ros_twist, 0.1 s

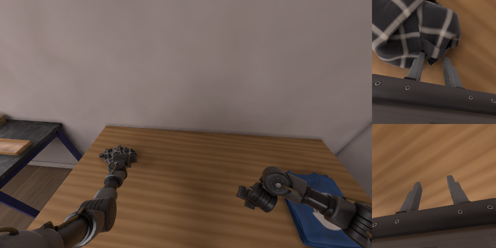R 452 -238 931, 38 -5 -93, -31 -95 -8, 51. L 645 448 826, 53 20 -82, 38 -92 2, 36. Base. Head 7 41. Camera 134 10 1648, 75 9 -66, 12 -99 0

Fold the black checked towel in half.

right_twist: {linear: {x: 0.000, y: 0.000, z: 0.000}, angular: {x: 0.00, y: 0.00, z: 0.00}}
right_gripper: {position: 0.051}
left_twist: {linear: {x: 0.019, y: 0.007, z: -0.030}, angular: {x: 0.00, y: 0.00, z: 0.00}}
left_gripper: {position: 0.036}
cmd_vel: {linear: {x: 0.000, y: 0.000}, angular: {z: 0.00}}
head: {pan: 0.00, tilt: 0.00}
